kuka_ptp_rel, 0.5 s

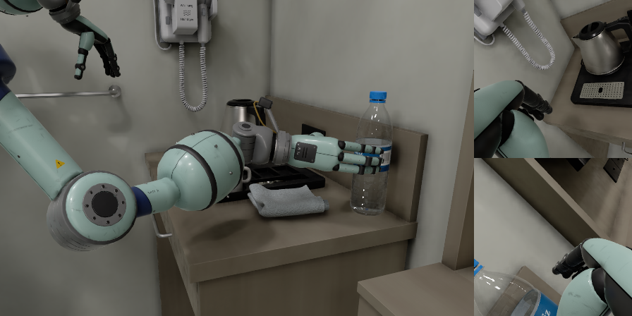R joints 9 33 11 87 -43 -58 156, 550 -684 953, 86 -48 -17, -49 -87 -1, 96, tips 15 -12 123, 21 101 126, 4 106 125, -12 106 122. L joints 101 8 -87 107 -116 96 -84, 482 -84 1092, 0 0 -100, -100 0 0, 96, tips 15 12 123, 21 -106 124, 4 -106 125, -13 -107 122. Torso joints 426. Camera -191 -787 1135, 86 42 -27, 44 -90 0

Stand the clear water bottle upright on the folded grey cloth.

R: PTP_REL {A1 12.12, A2 1.15, A3 -5.16, A4 -17.80, A5 -3.90, A6 6.37, A7 5.44}
